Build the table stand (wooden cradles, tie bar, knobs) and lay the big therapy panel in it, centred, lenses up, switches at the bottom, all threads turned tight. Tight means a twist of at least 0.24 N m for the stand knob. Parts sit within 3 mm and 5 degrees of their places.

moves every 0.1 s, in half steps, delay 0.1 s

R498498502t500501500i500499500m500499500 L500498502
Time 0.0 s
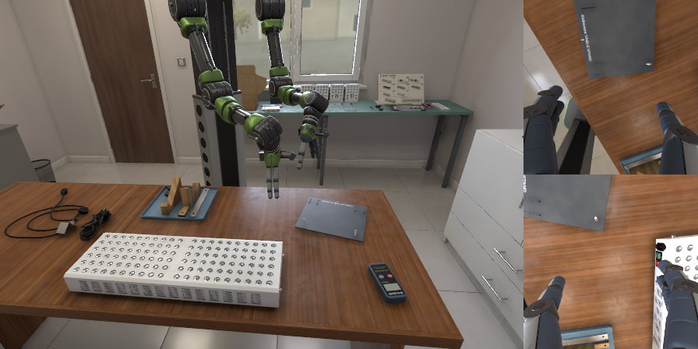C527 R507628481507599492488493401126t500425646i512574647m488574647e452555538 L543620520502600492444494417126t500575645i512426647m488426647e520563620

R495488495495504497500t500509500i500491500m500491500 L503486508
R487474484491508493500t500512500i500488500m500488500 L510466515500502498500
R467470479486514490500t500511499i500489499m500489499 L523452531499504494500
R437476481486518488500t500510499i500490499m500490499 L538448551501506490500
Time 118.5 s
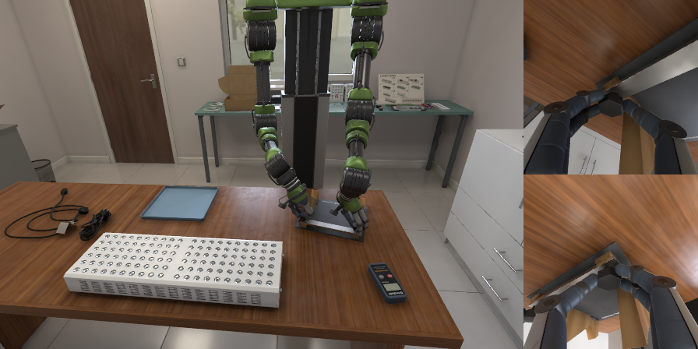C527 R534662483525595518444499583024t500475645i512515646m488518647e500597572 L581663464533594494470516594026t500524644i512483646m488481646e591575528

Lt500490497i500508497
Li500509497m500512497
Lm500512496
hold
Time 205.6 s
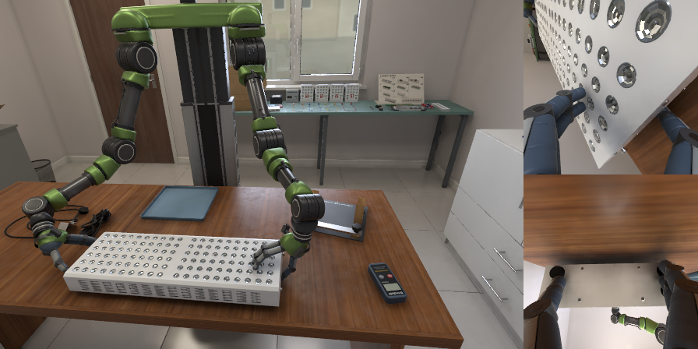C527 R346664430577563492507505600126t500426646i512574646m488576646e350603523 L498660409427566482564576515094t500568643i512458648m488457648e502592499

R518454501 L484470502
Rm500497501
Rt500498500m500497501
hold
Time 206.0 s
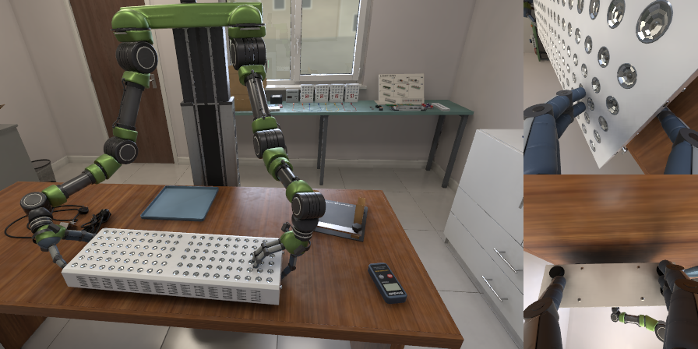C527 R346660431577563492507505600126t500426646i512574646m488575646e351604523 L498658410426565482563576515094t500568643i512457647m488457648e503592500

Rm500496501
Rt500498499 L482480501
hold
R517468493 L484470498
R517452481495496497500t500499499m500497502 L484454490501498494500
R519434465495494497500 L487436482
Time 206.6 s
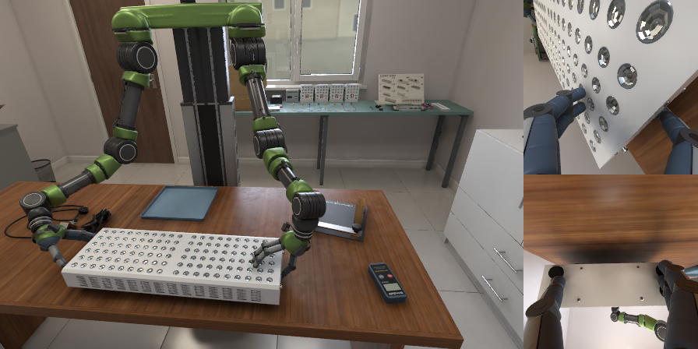C527 R346660430577563492506504600126t500425646i512574646m488575646e351603523 L498658409426565482563576516094t500569643i512458647m488457648e503592499

R520420455495492497500t500498498m500496502 L488422475501496492500
R521412448 L488414473501496492500
R520408446495492497500 L490408471501494492500
R520406444495492497500t500497499m500496501 L490408473
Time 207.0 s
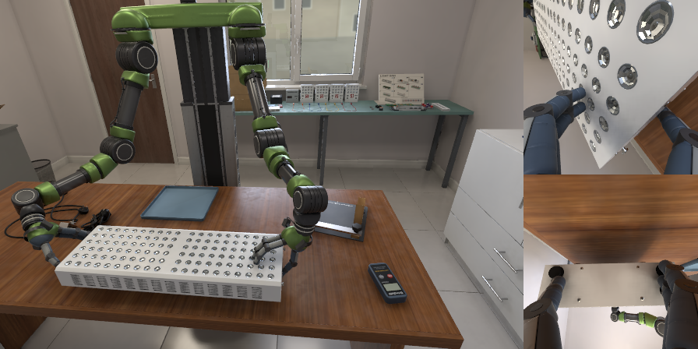C527 R346653425577563494505504600126t500426645i512574646m488574647e350601519 L499651406426565480563576516094t500569643i512457647m488457648e503590498

R520404444495492497500 L490406473503494493500
R520404444493492497500 L488406473
R520404444 L488406471501494494500
R521408448493494495500 L488408473
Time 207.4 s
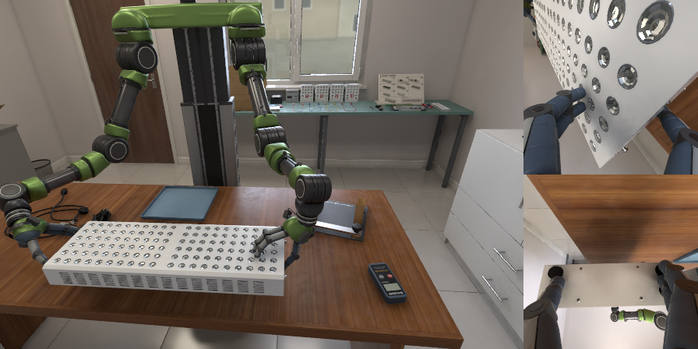C527 R347642416578563496501504600126t500425645i512574646m488574647e347597511 L500640402427565479562576519094t500569643i512457647m488457648e504588495

R522414454495494495500 L489416477501496494500
R521428465495494497500 L487430484
hold
hold
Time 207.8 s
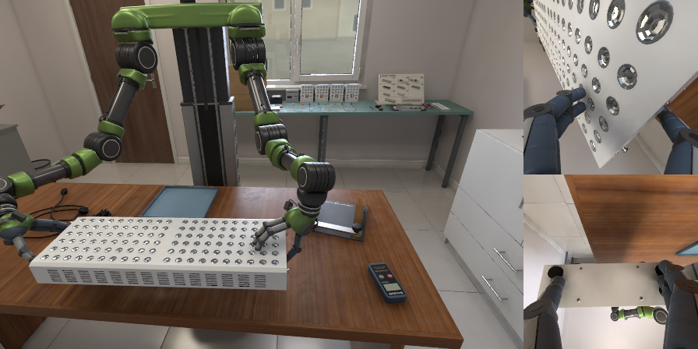C527 R347632408578563498499504600126t500425645i512574646m488574647e345591504 L501630397427565477562576520094t500568643i512458648m488457648e505584491

hold
hold
B499501500
Rt500498500m500497501 B497505499
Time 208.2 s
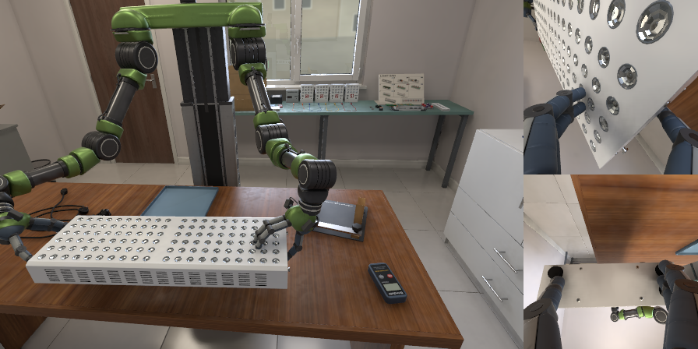C527 R347630407578563499499504600126t500425645i512574646m488574647e345591503 L501629397427565477561576520094t500569643i512458648m488457648e505584491

B494510497
B492516495
Rm500498501 B489521494
B485526493
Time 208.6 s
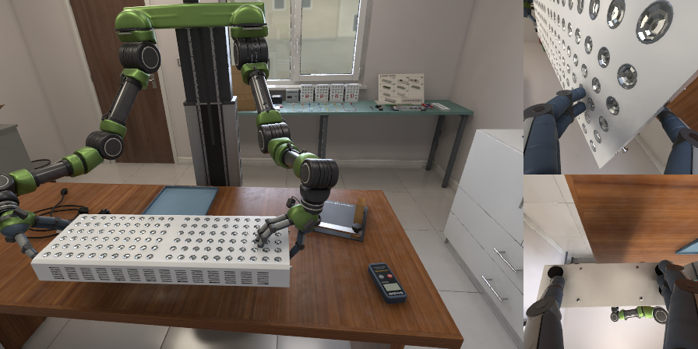C527 R351631411578563497500504600126t500424646i512574646m488573647e350591507 L504629399427565477562576519094t500568643i512458648m488457648e510584493

R523472503 B482531492
B480536490
B478541488
Rt500499498 B475545487
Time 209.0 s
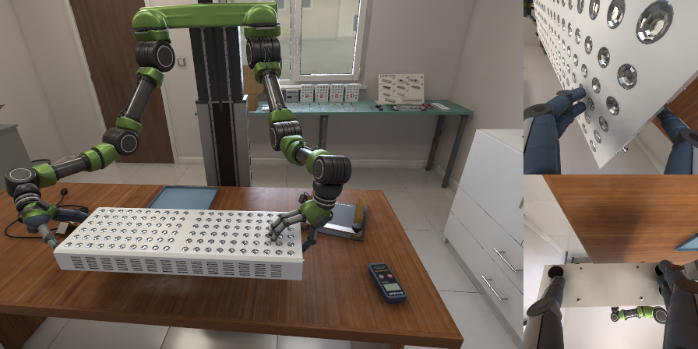C527 R361630421578563495503504600126t500425646i512574646m488574647e363591518 L514628405427565479562576517094t500569643i512458648m488457648e522584499

B473549486
Rm500498501 B471552485
B469556484
Rt500498499 B467559484
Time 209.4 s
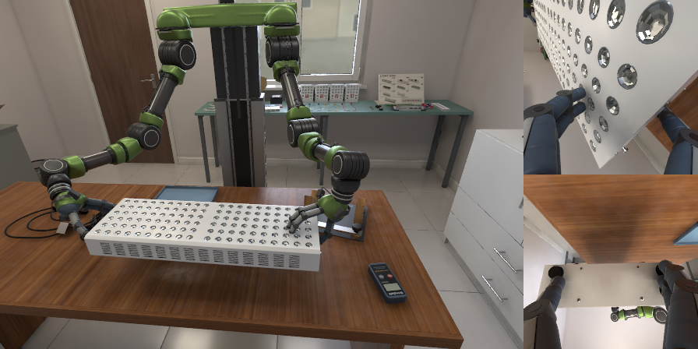C527 R376631436577563492507504600126t500426645i512574646m488574647e382591532 L528629413426565483563576515094t500569643i512458648m488457648e540584506

B466561483
B465563482
Rt500497500 B464565481
B464567481
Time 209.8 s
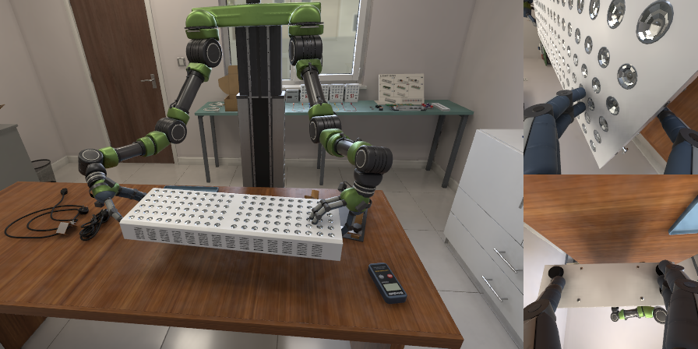C527 R393630451577563489512504599126t500426645i512574646m488574647e399591544 L544629421425565486564576512094t500569643i512458648m488457648e557584513

B463568481
Rm500498500 B463569481
L484476504501500492500 B462569481
B463568481
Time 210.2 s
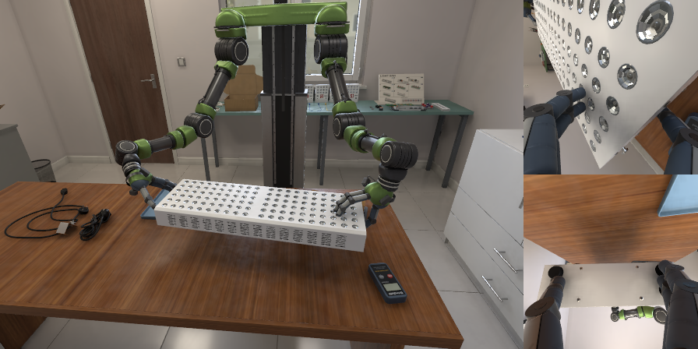C527 R414630467576563484517504598126t500425646i512574646m488574647e426591561 L563629430424565490564576508094t500569643i512458648m488457648e581584521

B463567481
B464565481
Rt500498498 B465564481
B467561482
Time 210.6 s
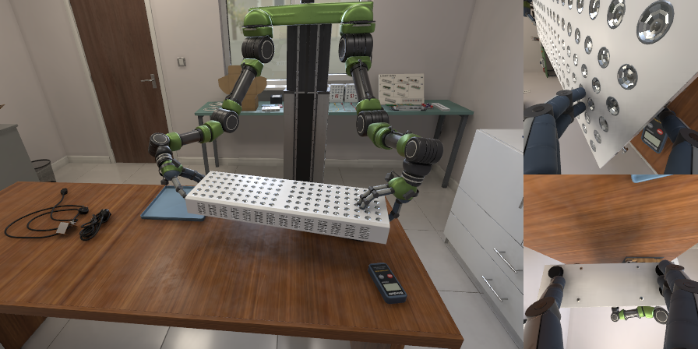C527 R436630483575563480523504597126t500425646i512574646m488574646e453591576 L583629437424565494565576505094t500569643i512457647m488457648e606584527

Rm500498501 B468559483
B469556484
Rt500497499 B470553485
B473549486
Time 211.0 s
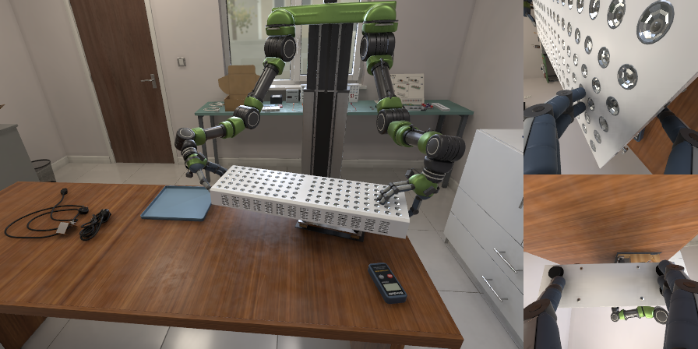C527 R458630497574563476528504596126t500425645i512574646m488574646e483590590 L602629444424565498565576502094t500569643i512457647m488457648e633584532

B475545487
Rt500497499 B477541488
B479537490
B483532491
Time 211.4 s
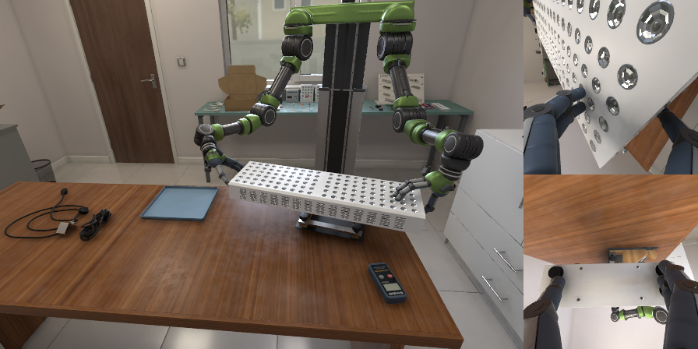C527 R472630505573563474531504595126t500425645i512574646m488574647e497590596 L614629447424565501565576500094t500569643i512457647m488457648e646584534

B486526493
B488521494
B490516496
B494511496
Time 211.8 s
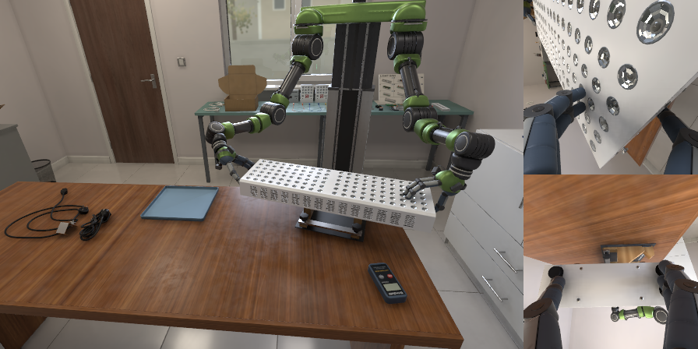C527 R481630509573563473533504594126t500425645i512574646m488574647e509590601 L622629449424565502565576498094t500569643i512457647m488457648e656584536

Rt500497499 B497505498
hold
Rt500496499
hold
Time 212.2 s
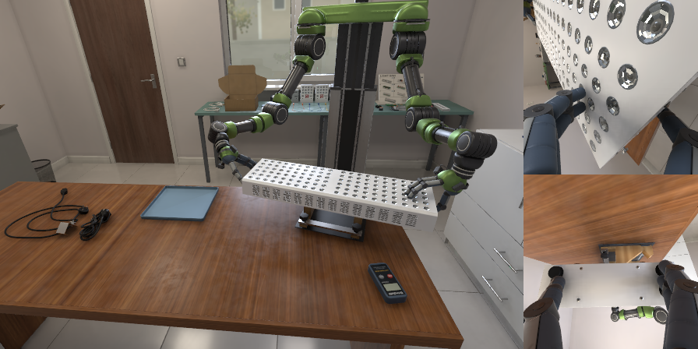C527 R482630511572563472533504594126t500425646i512574646m488574647e513590602 L623629449424565502565576498094t500569643i512457647m488457648e659584536

Rm500499501
Rt500497498
hold
hold
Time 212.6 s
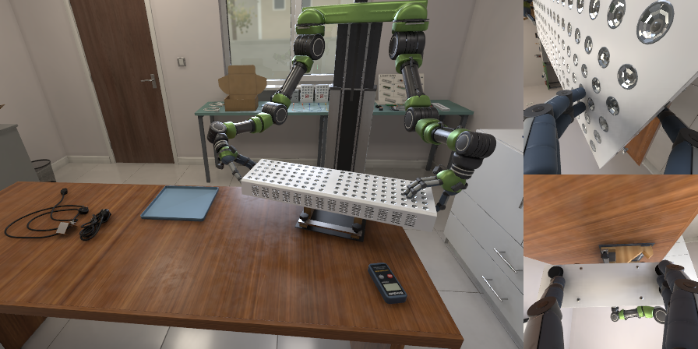C527 R482630511573563472533504594126t500425646i512574646m488573647e512590602 L623629449424565502565576498094t500569643i512457647m488457648e659584536

hold
hold
R519484493 L487484506
R523490491 L490490503
R525492490m500500499 L492492503
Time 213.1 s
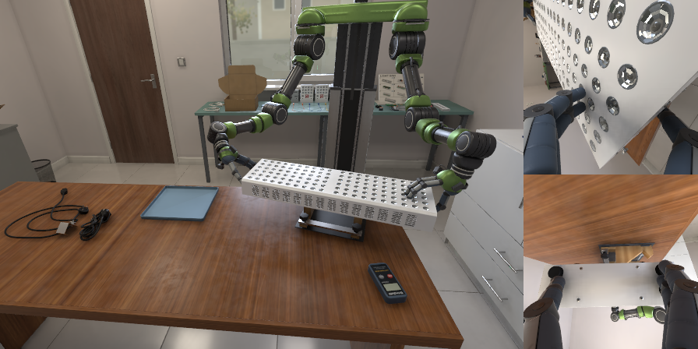C527 R482631511573563472533504594126t500425646i512574646m488573647e512590602 L623629449424565502565576498094t500569643i512457647m488457648e659584536

Rt500497498
hold
Rt500497498
hold
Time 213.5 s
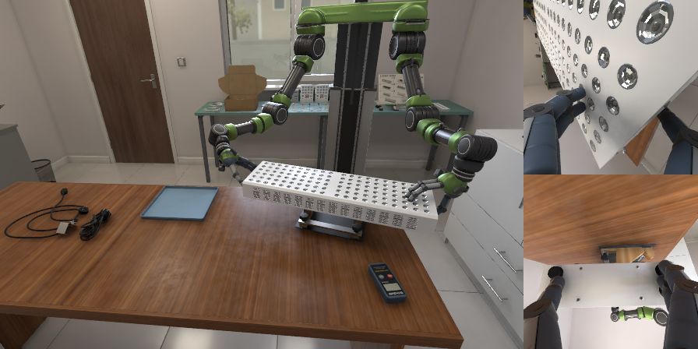C527 R483633510573563472533504594126t500425645i512574646m488573647e513591602 L624631448424565503565576498094t500569643i512457647m488457648e659583536

hold
R516486498492496497500m500501500 L485484510
R516498498 L486494514497498492500
R514506498 L486502516
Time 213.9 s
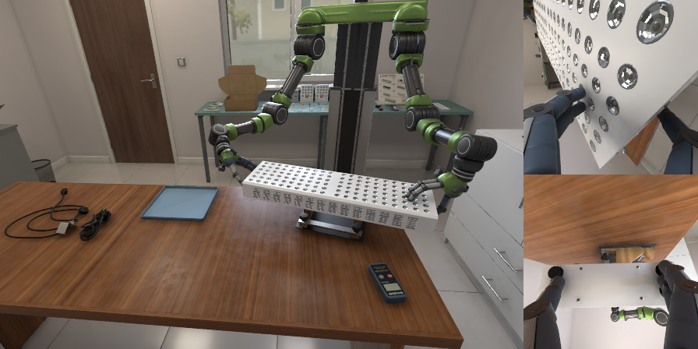C527 R483633510573563472533504594126t500425645i512574646m488573646e513590602 L624631449424565502565576498094t500568643i512457647m488457648e659583536

R514508498t500496499 L484502516
R516502498t500496499 L484498513
R516496498492498499500 L483494511
R518488497490498499500 L485490510497500494500
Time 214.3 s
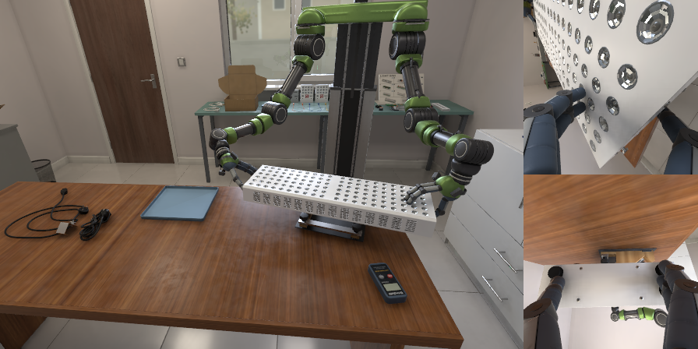C527 R483638510573562472532504594126t500425645i512574646m488573647e512590602 L624635450424565501565576498094t500569643i512458648m488457648e659585538

R518484497488498502500m500502500 L485484510493500495500
R518478499482496503500 L488480512488500498500
R518476501479496505500 L488476516484500498500
R521476503473496508500 L489476520478500501500
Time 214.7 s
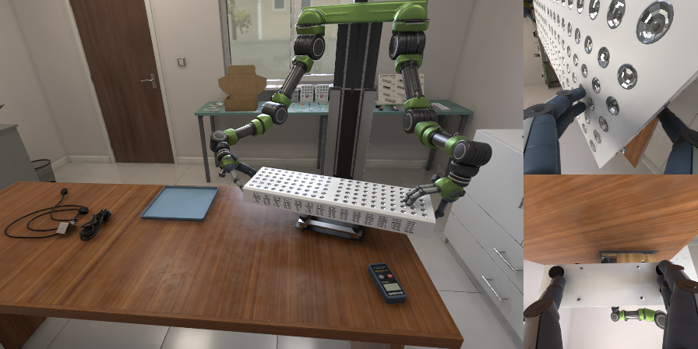C527 R483640511572562469532509594126t500426646i512574646m488574647e513591603 L624636450423564499564577494094t500568643i512457647m488457648e660588541

R521476503471498508500m500502499 L489476522476498503500
R521478505467498511500t500495498 L491476524472498504500
R521478505465496511500 L491476524472500504500
R521478505465496511500 L491478524470500504500
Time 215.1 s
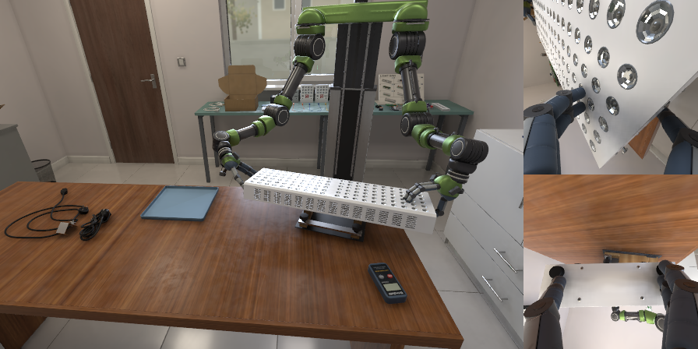C527 R483639512570561462532521592126t500426646i512574646m488574647e515594606 L625635452421560492561578486094t500568643i512457647m488457648e661593547

R521480507465496511500t500493497m500501499 L491478524471500506500
R521480507463496511500 L491480524469498507500
R522480509464496513500t500492496m500500499 L491480524469498507500
R522482509464496513500 L489480524471498506500
